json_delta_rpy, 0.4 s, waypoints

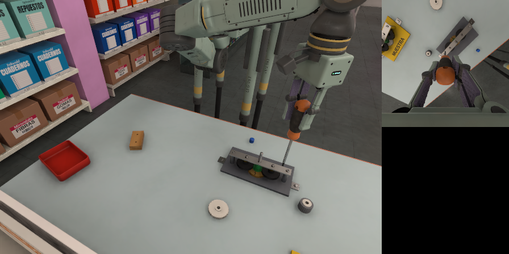R 544 409 231, 1 0 -100, -65 -76 -1, 30. Base. Camera 1002 440 520, -64 -45 -63, -57 82 0

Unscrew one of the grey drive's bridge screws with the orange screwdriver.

{"arm": {"position": {"x": -5.2, "y": -4.7, "z": -4.1}, "rotation": {"roll": -0.1, "pitch": 0.3, "yaw": -22.7}, "grip": 0.00}, "base": {"forward": -0.3, "left": 0.3, "turn_left": 0.0}}
